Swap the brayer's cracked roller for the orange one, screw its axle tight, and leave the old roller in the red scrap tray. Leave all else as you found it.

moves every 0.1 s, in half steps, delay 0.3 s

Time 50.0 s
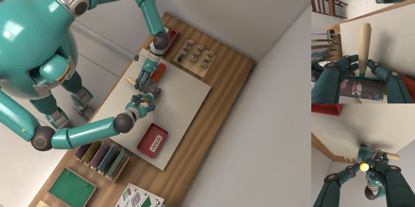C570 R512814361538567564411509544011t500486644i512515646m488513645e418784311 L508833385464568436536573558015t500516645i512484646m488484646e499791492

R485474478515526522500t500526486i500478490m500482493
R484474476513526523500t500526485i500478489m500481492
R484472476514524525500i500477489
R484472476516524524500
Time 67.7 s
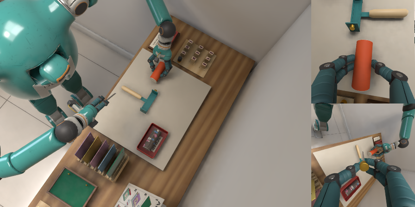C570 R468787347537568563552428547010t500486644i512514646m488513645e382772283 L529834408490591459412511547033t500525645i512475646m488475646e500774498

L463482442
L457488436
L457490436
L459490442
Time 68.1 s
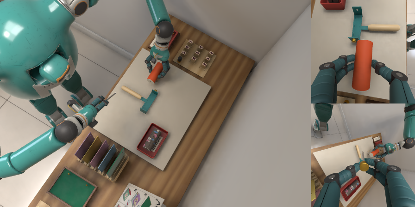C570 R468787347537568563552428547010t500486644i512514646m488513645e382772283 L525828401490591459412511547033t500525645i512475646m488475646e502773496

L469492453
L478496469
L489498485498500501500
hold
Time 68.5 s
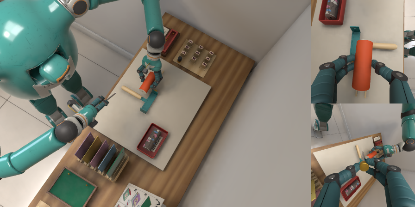C570 R468787347537568563552428547010t500486644i512514646m488513645e382772283 L515826387490591459412511547033t500525645i512475646m488475646e508779484

hold
hold
Ri500475487m500481492
L501500497
L507500483504500499500
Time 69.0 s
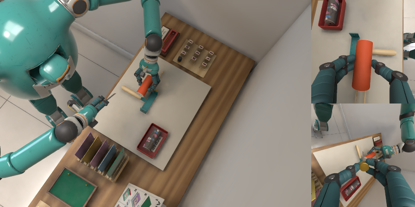C570 R468787347537568563552428547010t500486644i512514646m488513645e382772283 L514826385490591459412512547033t500525645i512475646m488475646e509781483

L513502467506500498500
L517504453505500496500
L518506448507500496500
L516508457505500496500
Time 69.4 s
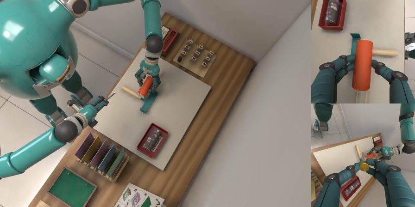C570 R468787347537568563552428547010t500486644i512514646m488513646e382772283 L515826381491591461412511547033t500525645i512475646m488475646e511782478

L511512469503500497500
L505518482
L499518490
L495514491
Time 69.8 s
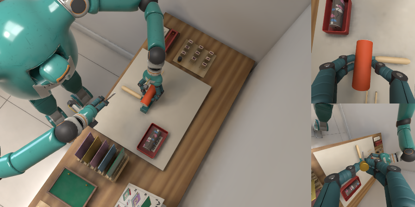C570 R468787347537568563552428547010t500486644i512514646m488513646e382772283 L519828372493593464413511548033t500525645i512475646m488475646e514786466

L493508492498500501500
L496510495495500504500
L500518500491500505500
L501522504491500505500
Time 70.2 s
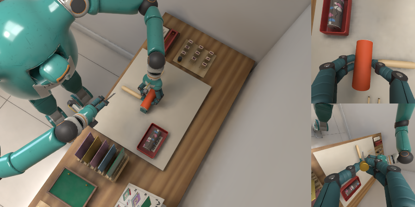C570 R468787347537568563552428547010t500486644i512514646m488513646e382772283 L518831370493593464413512548033t500525645i512475646m488475646e513788465

L501520504493500504500
L503518503493500504500
L503518501t500486496i500511497m500511497
L501512502498500501500t500495499i500504499m500504499
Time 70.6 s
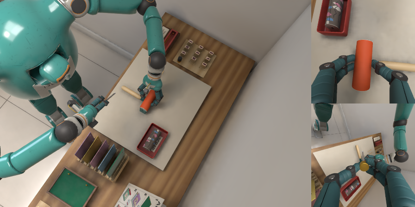C570 R468787347537568563552428547010t500486644i512514646m488513646e382772283 L518835370489591459412511547033t500525645i512475646m488475646e511791468

L498504501t500501500i500499500m500499500
Lt500502500i500498500m500498500
Lt500503500i500497500m500497500
Lt500503500i500496500m500497500
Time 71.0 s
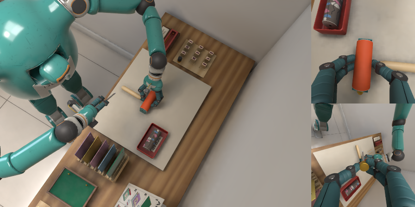C570 R468787347537568563552428547010t500486644i512514646m488513646e382772283 L518838370488589457412511547035t500526646i512475646m488474646e510792469

Li500497500m500497500
Lt500502500
hold
hold
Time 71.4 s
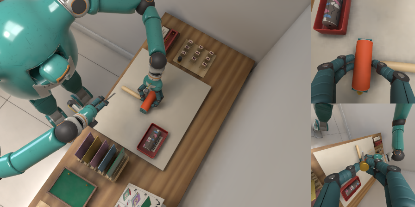C570 R468787347537568563552428547010t500486644i512514646m488513646e382772283 L518838370488589457412511547042t500530646i512471646m488471646e510792469

hold
L500480500t500502500i500498500m500498500
L498462501500504500500t500503500i500497500
L494460502503514495500m500498500
L489468505505526490500t500501500i500499500m500499500
L486480509505532488500
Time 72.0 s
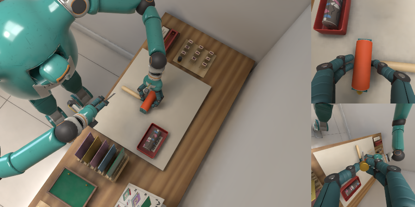C570 R468787347537568563552428547010t500486644i512514646m488513646e382772283 L518837370488590457412511547045t500531646i512470646m488469646e511792469

L484488509507534487500t500499500
L484494509507536487500
L483492507507536487500
L483494507507536487500i500501500m500501500
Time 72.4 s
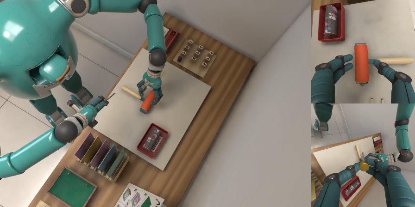C570 R468787347537568563552428547010t500486644i512514646m488513646e382772283 L516830371487591461422515561048t500533646i512468646m488468646e513787468

L484494509507536487500t500499500i500500501
L484496509507534487500i500501500
L483496507506534486500i500500501
L483498507507534487500t500496499i500503499m500503500
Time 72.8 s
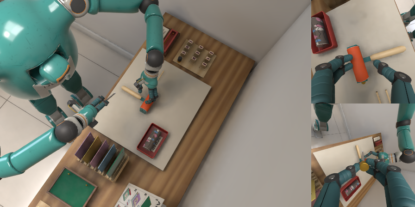C570 R468787347537568563552428547010t500486644i512514646m488513646e382772283 L512828374487595471446518582047t500533646i512468646m488468646e514784465

L484500509507536487500t500499500i500501500m500500501
L484502509507536487500t500496499i500503499m500503499
L484502509508534487500t500499500i500501500m500501500
L483502507507534487500t500500501
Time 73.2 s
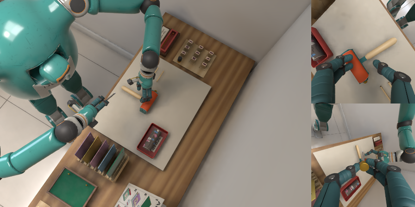C570 R468787347537568563552428547010t500486644i512514646m488513646e382772283 L509827376489597478470518594044t500530645i512469647m488470646e516783462

L481504508507536487500t500501500
L483504507506534486500i500501500m500501500
L482504510507534487500t500499500i500500501m500501500
L482502510507536487500t500496500i500502500m500503500
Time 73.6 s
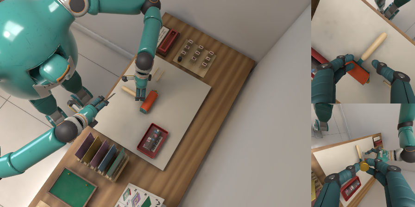C570 R468787347537568563552428547010t500486644i512514646m488513646e382772283 L505828378494599485495515599042t500529645i512470646m488471646e516782460

L484502509507536487500t500499500m500502500
L483504507507534487500t500497499i500504499m500503499
L483504507507532487500t500501500i500501500m500501500
L485502507505528490500
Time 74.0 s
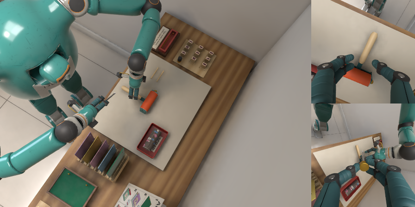C570 R468787347537568563552428547010t500486644i512514646m488513646e382772283 L502829380500600491522509597040t500529645i512471647m488472647e517781458

L490502507504522492500m500499501
L493502504503512495500
L498500501
hold
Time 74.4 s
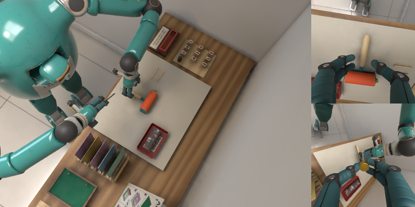C570 R468787347537568563552428547010t500486644i512514646m488513646e382772283 L499829381507600494545502589037t500528645i512473646m488474646e517780455

L500500500500500500500
L502502499
L511512495501502504500
L519524488504502507500
L522532485505502509500
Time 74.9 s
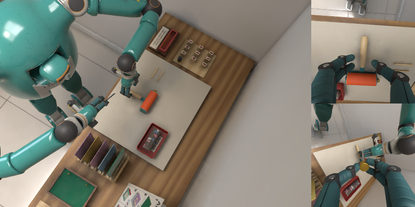C570 R468787347537568563552428547010t500486644i512514646m488513646e382772283 L498829382509599495550499586038t500528645i512473647m488473647e517780455

Rm500481491 L525536486505500509500m500501500
L518532490504500505500t500496499i500503499m500504499
L509528495t500498500i500502500m500502500
L504524499501500502500t500496499i500503499m500504499
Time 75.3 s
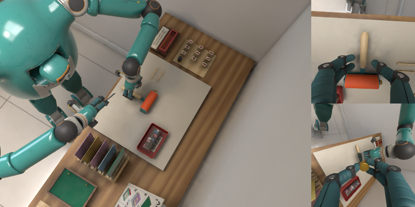C570 R468787347537568563552428547010t500486644i512514646m488513646e382772283 L502835379504600498552500586038t500528645i512473647m488473647e517783453

L500522500t500500501i500501501m500501500
L499514498500500500500m500499500
Lm500499501
Lm500499500
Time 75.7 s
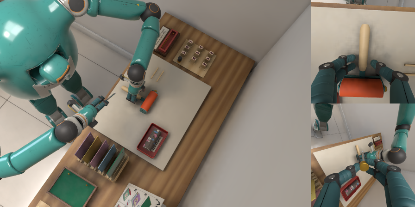C570 R468787347537568563552428547010t500486644i512514646m488513646e382772283 L504840379502600500552499586034t500526645i512475646m488475647e516785452

Lt500495500i500504500m500504500
Lt500494500i500506500m500506500
Lt500494500
Lt500494500i500506500m500505500
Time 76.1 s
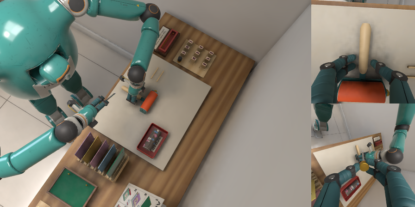C570 R468787347537568563552428547010t500486644i512514646m488513646e382772283 L504842378502600500552499586034t500526646i512475647m488475647e516786452

Lt500494500i500506500m500506500
Lt500494500i500506500m500506500
Lt500498499i500502499m500501499
Lt500487494i500510496m500509496
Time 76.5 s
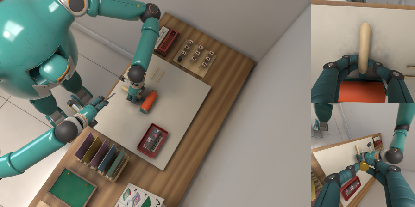C570 R468787347537568563552428547010t500486644i512514646m488513646e382772283 L504842378502600500552499586021t500519646i512482647m488481647e516786452

Lt500476488i500518492m500517492
L500500500t500469483i500524489m500523490
hold
Lt500471484
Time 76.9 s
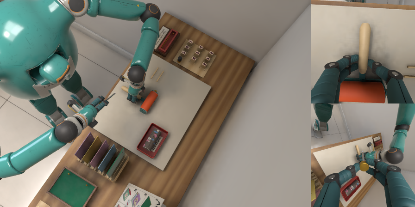C570 R468787347537568563552428547010t500486644i512514646m488513646e382772283 L504842378502600500552499586017t500517646i512483647m488483646e516786452

Lm500523490
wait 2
L503494503491500505500
R502500499 L504488505480500510500
R512500498504506505500 L505486509476500516500
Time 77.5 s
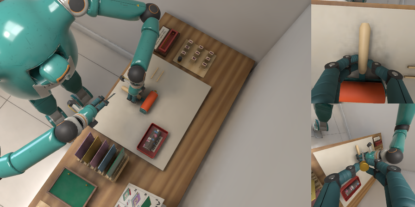C570 R468787347537568563552428547010t500486644i512514646m488513646e382772283 L504842378502600499552500586015t500516645i512484646m488484646e516786452

R524502495508514512500 L505484511472500517500
R535504491512520519500 L505484511470500518500
R541504489513524521500 L505484511470500518500
R543504489511526522500 L507486510470500518500
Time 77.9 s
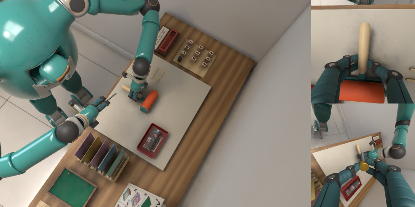C570 R470787347538568563555429544010t500486644i512514646m488513646e383772283 L504840379493599485551516585015t500516645i512484646m488483646e515785461

R542506487512526524500 L508486512470500518500
R543506489513526523500 L508488512472500517500
R543504489513526521500 L508490512471500515500
R542504487513526521500 L509490514470500518500
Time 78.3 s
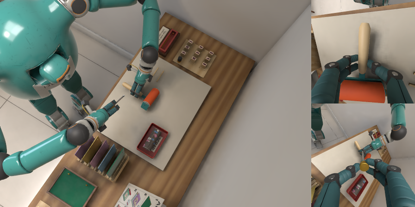C570 R479789344538568563572436526010t500486644i512514646m488513646e389771285 L505837381480591464547542578015t500516645i512484646m488483646e512782475

R543504489513524521500 L511490515470500518500
R543506489512524524500 L510492512475500514500
R544508493511526522500 L507494508480500510500e482510522
R542514500512524519500 L504496505
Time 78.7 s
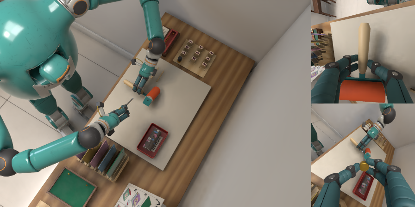C570 R490790342537569562587450503010t500486644i512514646m488513646e397769289 L507834384467575443539566565015t500516645i512484646m488483646e505783489

R540522507509518516500 L501500502496500501500
R533524511505514511500
R527520513504510507500
R513512508
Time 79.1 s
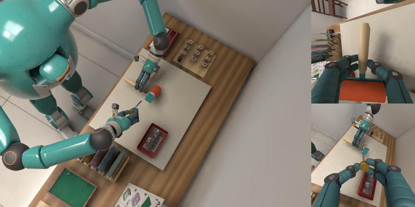C570 R499793341537569562592465485010t500486644i512514646m488513646e405768294 L508833385463568436535573558015t500516645i512484646m488484646e502784491

R503504503 L499498503
hold
L500498500
R501500502
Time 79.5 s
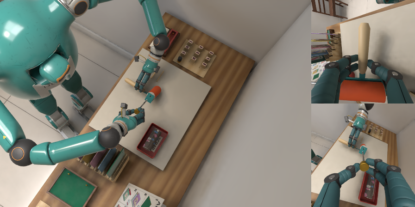C570 R502796343537570562593468480010t500486644i512514646m488513646e408768296 L508833385463568436535574558015t500516645i512484646m488484646e502784491

R502498512497502499500e501490497
R503496524493506498500
R504494528492506496500 L500498500499500498500
R504496526495504497500
R503498516496504499500
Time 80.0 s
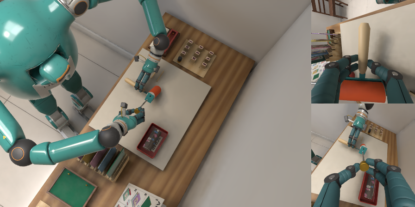C570 R503796345538570560592467479010t500486644i512514646m488513646e408767296 L508833385463568436535573558015t500516645i512484646m488484646e502784492

hold
R500500500500500500500
hold
Lt500472485i500524489
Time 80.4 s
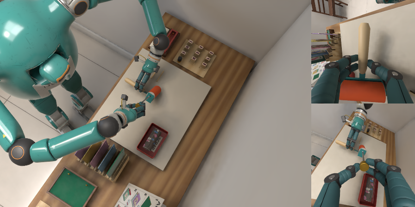C570 R503795349541572555591465478010t500486644i512514646m488513646e409765296 L508833385464568436535573558015t500516645i512484646m488484646e502784492

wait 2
R501502502
R503508503
R506512505
R506514505
